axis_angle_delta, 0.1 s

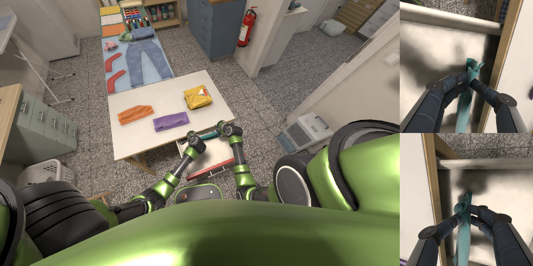R 516 -214 813, 20 6 -98, -92 -33 -21, 2, tips 0 -10 144, 12 9 146, -12 10 147. L 472 -15 814, 21 3 -98, 95 24 21, 0, tips 0 13 145, 12 -4 147, -12 -4 147. Base. Head -9 63. Camera 96 -10 1683, 45 -7 -89, -15 -99 0

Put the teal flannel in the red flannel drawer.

right position: -2.4 -0.5 -1.3; rotation: 0.18 0.30 -0.94 0.4; gripper: 0.0; thumb: 0.0 2.5 -1.5; index: 0.0 -1.9 -1.0; middle: 0.0 -2.1 -1.0
left position: -2.4 -0.4 -1.3; thumb: 0.0 -2.7 -1.4; index: 0.0 2.1 -1.2; middle: 0.0 2.2 -1.2
base: 0.0 0.0 0.0
